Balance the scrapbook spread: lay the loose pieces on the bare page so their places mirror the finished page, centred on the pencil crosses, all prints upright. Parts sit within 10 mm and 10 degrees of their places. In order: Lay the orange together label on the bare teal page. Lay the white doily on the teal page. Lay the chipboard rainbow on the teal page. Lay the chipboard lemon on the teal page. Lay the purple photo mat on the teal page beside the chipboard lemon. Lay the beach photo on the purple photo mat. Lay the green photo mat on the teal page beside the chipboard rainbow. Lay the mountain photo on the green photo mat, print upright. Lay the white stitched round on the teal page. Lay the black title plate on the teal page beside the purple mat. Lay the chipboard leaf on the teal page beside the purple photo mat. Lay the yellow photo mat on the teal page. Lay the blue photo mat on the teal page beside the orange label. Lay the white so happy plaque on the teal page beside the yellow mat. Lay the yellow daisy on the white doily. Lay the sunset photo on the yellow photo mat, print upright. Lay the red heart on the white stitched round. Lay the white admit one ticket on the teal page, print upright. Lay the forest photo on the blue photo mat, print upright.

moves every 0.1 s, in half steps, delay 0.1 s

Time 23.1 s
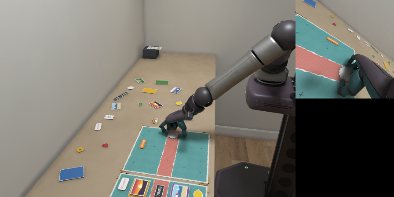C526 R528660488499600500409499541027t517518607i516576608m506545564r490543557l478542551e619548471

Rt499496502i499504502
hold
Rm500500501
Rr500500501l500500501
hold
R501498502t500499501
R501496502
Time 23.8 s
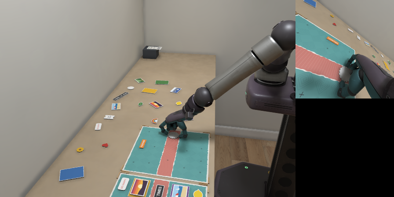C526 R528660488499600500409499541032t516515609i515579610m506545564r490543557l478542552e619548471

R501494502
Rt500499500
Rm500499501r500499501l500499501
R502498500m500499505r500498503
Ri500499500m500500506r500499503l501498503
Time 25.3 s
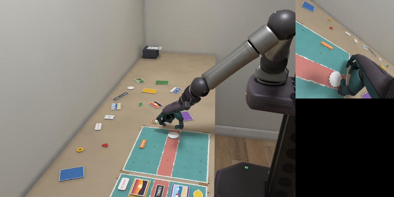C526 R524652494500600501407500536024t516520607i516574607m506544574r490540566l479539560e617541477

R431498608500476500500t500501500i500498500m500500501r500500501
R433506603498478501500m500500501r500500499
R445514587498480501500r500499500
R458520570498484501500t500501500i500498500m500500499r500500499
R474526545i500500501m500500499r500500501
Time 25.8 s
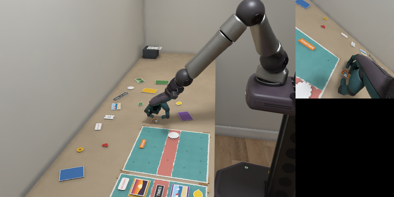C526 R511653514500600500402500522021t516521606i517572607m506544575r490540566l479539559e596533500

R487528526500494500500m500500499
R495522511i500501500m500500501
Rm500500501
hold
hold
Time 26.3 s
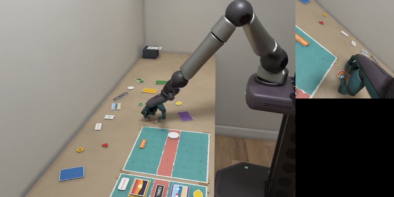C526 R508657519500600500402500518021t516522606i517572607m506544575r490540567l479539559e589535508

Rr500500499
hold
R502504500
R504514501
R501522502
R501524502
R501516502t501505500i500495500
R502508500500498502500
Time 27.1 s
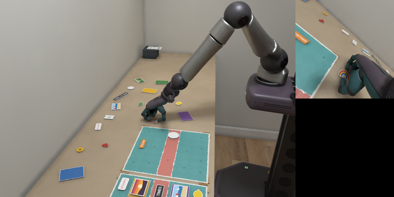C526 R508660519500600500402500518021t516522606i517572607m506544575r490540566l479539559e587537508

hold
Ri501497500
R504500501500500500500i500498500
Rt500497500i500500501
Rt500500499i500497499m500500499
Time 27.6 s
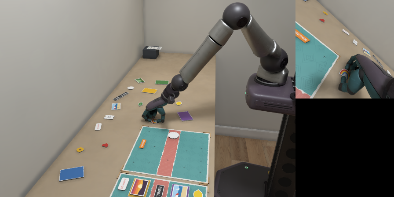C526 R508661519500600500401500517013t517527606i518566607m506544575r490540566l479539559e586538508

Rt500503499i500495499m500500497r500500497l500500498
Ri501495499
Rm500500497r500500497l500500497
R502498500t501504499i501495499m500500497r500500497
R502494500t501505498m500500497r500500497l500500498
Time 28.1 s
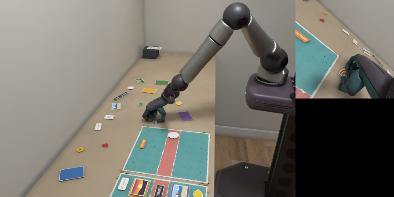C526 R508661519500600500402500517012t517527606i518565607m506544572r490540563l479539557e586538508

R502488500t501506498i501494498m500500497r500500497l501501498
R502482500i501493497m500500497r500500497l501501498
R502480500
R502484500i501492497m500500497r500501497l500500498
hold
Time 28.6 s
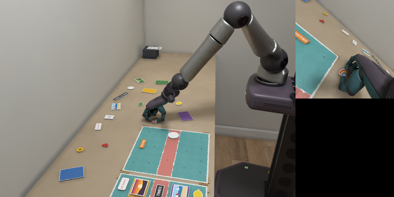C526 R508659519500600500402500517012t518528607i518565608m506544567r491540559l479540554e588537508

Rt499506497m500500497l500500498
hold
Rm500501498r499501499l500501499
hold
hold
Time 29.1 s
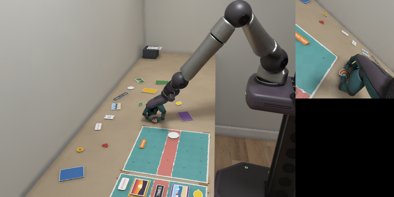C526 R508658519500600500401500517012t517528607i518565608m506544563r490541557l479540552e588536508

Rr500502499l500501499
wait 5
Re502504490
Re503504488
Re503506488
R502496500e504502491
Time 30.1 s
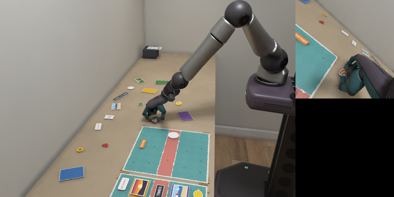C526 R508658519500600500401500517012t517528607i518565608m506545563r490543556l478542551e588536508

R503480495e509488506
R504464484e515474520
R511456457e524466520
R518456428500502500500e531468508
R528462398e539474483
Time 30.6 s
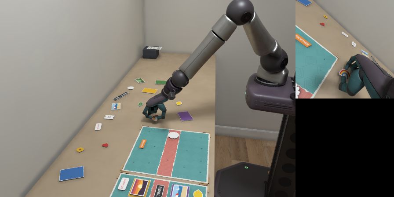C526 R509655516501600500401501517012t517528607i518565608m506545563r490543556l478542551e590533509

R541472378500504500500e545484462
R558482370500504500500e552490443
R574490372e560492435
R595498378500504500500e572494429
R614506384e580496429
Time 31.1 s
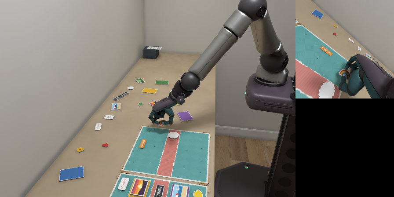C526 R517649493500600500402500519012t517528607i518565608m506545563r490543556l478542551e600529502

R633514391500504500500e592498430
R642518402e595500435
R637524417e586504445
R618526435500502500500e567506457
R584530455e542514465
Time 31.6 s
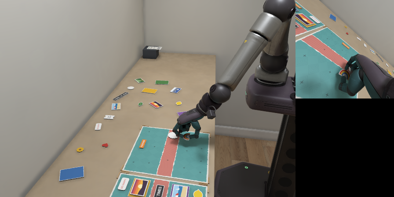C526 R542652471500600500402500522012t517528607i518565608m506545563r490543556l478542551e618529488

R552532474e522518469
R525532490e509524473
R511530497e502522476
R502522500500500500500
R500514500t500505498i501494497
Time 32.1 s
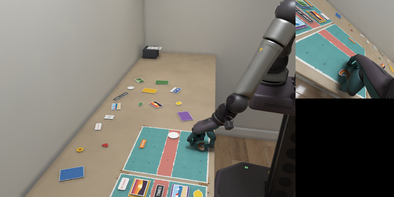C526 R554659465500600500403500522012t517528607i518565608m506545563r490543556l478542551e624532482

R500508502t500502499i500498499
Rt500499500i500501500
R501500502t500496500i500503500
Ri500503500
hold
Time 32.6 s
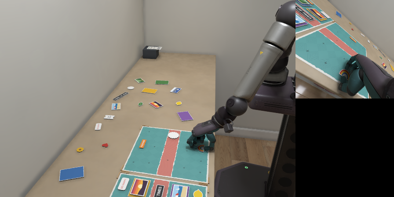C526 R554661465500600500403500522014t517527607i518566608m506545563r490543556l478542551e624534480

Rt499500500
Rt500501500i500501500
R502496500
hold
Rm500499504r500498504l500499503
Rm500498507
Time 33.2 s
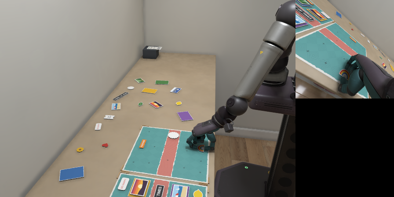C526 R554660465500600500403500522017t517525607i517569608m506545563r490543556l478542551e624534480

Rm500499509r500498507l501498506
Rr500500504l500499504
Rm500501504r500500504l500500503
R500494502m500500503r500500502l500500502
R500486502m500500502r500500502
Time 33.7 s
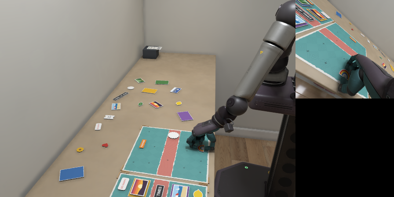C526 R554660465500600500403500522016t517525607i517569608m506544573r490541563l478540557e624533480

R500474506t499496499i499505499r500500502
R500464515l501500501
R497460536500502500500r500499501
R493462568500504500500t500498500r500499501
R488468606500506500500l500499501
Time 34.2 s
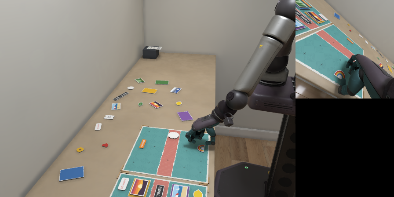C526 R553655468500600500403500523022t516521606i517573607m506543574r490541565l479540559e625529484

R484472636500508500500
R482478654500508500500
R481482664500510500500
R482490669500510500500
R484494669500510500500e508564426
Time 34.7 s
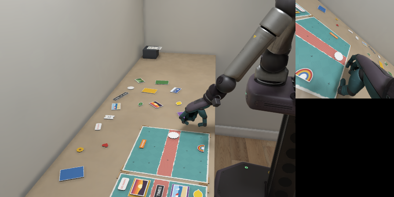C526 R549650496500600500404500528023t517520606i516573607m506543574r490540566l479539559e626525489

R484498669500510500500e490590409
R483498667500510500500e458598423
R481502666500510502500e420594451
R480506668500510502500e389586482
R482512662500508502500e372578507
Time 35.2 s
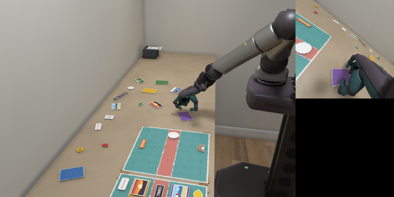C526 R546650530501600500406501535023t517520606i516573607m506543574r490540566l479539559e621540476

R483516657502508500500e368568531
R486520637502508500500e380560542
R488522613e399554542
R493524579500504500500e426546533
R496524548
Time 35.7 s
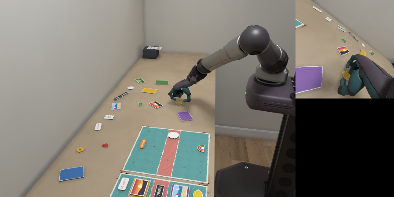C526 R542654559500600500408500540023t517520606i516573607m506543574r490540566l479539559e596554481

R500520525500502502500
R501512511
hold
hold
hold
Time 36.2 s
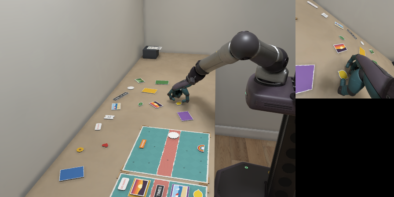C526 R541657563500600500409500541023t517520606i516573607m506543574r490540566l479539559e589560483

R502510500
R502518500
R502524500
R502520500t501505500i501495500
R502514500
R502506500500502500500
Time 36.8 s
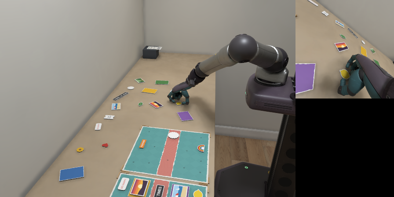C526 R541660563500600500409500541022t517521606i517573607m506543574r490540566l479539559e588563483

R502502500i500497500
Rt500502500
hold
Rt499499500
Rt500501499i501496499m500500498r500500498l500500499
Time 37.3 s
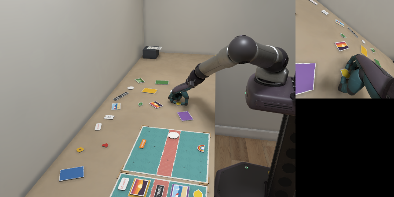C526 R541661563500600500409500541014t517526606i517567607m506543574r490540566l479539559e588563483

Rt500502499m500500497r500500497l501500497
Rt500503499m500500497
Rt500504499i500495499m500500497r500500497
R502496500t500505499m500500497r500500497l500500498
R502492500t500504499m500500497l500500498
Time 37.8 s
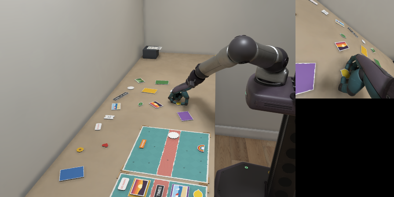C526 R541661563500600500409500541014t517526606i518567607m506543571r490540563l479539557e588563483

R502484500t500503499m500500497r500500497l500501498e506490500
R502480500t500502499i501497499m500500497r500501498l500501498e508486500
R502482500m500501498e508486500
Rr499502499l500501499e504492501
hold
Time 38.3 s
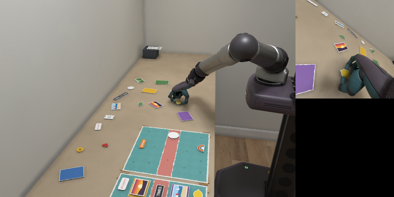C526 R541659563500600500409500541014t517526607i518566608m506544566r490541559l479540554e589561483

hold
hold
hold
R501486494500498500500
R502474482
R505464450e557454477
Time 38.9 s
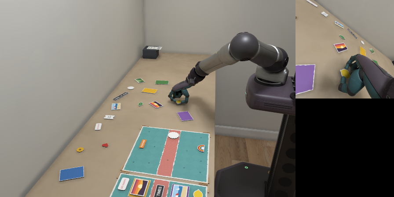C526 R541658563500600500409500541014t517526607i518566608m506544566r490542559l478541553e589560483

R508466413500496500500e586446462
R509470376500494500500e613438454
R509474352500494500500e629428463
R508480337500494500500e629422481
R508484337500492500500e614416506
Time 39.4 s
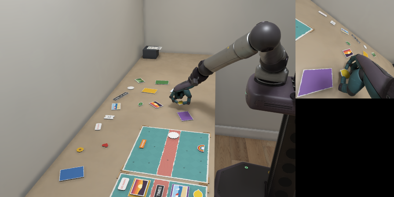C526 R542652545500600500408500539014t517526607i518566608m506544566r490542559l478541553e606549477

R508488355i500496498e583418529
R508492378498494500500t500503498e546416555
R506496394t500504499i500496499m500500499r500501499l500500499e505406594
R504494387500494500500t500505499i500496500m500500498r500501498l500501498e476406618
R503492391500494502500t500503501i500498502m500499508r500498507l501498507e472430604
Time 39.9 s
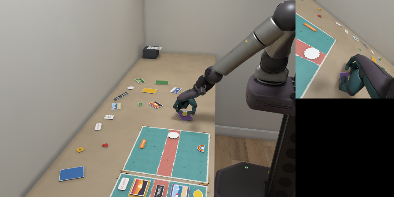C526 R544650516501600500406501535010t517529605i518562606m506544566r490542559l478541553e622532483

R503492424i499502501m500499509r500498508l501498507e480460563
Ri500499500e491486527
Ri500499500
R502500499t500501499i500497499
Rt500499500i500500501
